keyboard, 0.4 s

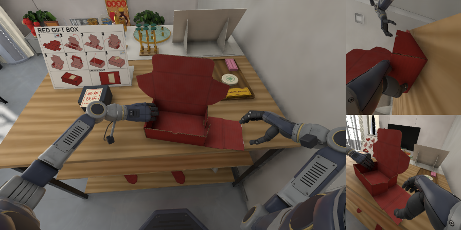R 270 478 300, -53 84 10, -25 -27 93, 64, tips 15 7 124, 21 86 126, 4 86 125, -13 88 122, -27 89 109. L -96 564 433, 33 74 58, -94 26 20, 4, tips 14 -38 123, 21 -56 124, 3 -59 125, -13 -62 122, -26 -66 110. Base. Head -3 52. Camera 594, 0 79 62, 100 0 0

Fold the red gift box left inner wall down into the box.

R> d29 f18 s12 k16 e24 j7 L> r3 w1 l2 x4
